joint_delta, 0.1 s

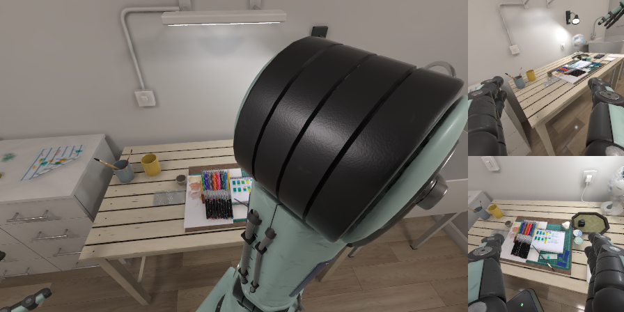R joints 87 -31 -12 145 51 57 -33, 202 -564 355, 69 -36 -63, -58 -80 -17, 152, tips 0 -92 177, 15 90 178, -15 90 178. L joints 15 34 -8 117 47 86 -98, 552 118 277, 21 -97 -14, -97 -20 -13, 152, tips 0 92 177, 15 -91 178, -15 -91 178. Torso joints 496. Camera 22 -65 838, 46 -58 -67, -78 -62 0

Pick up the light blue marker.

hold
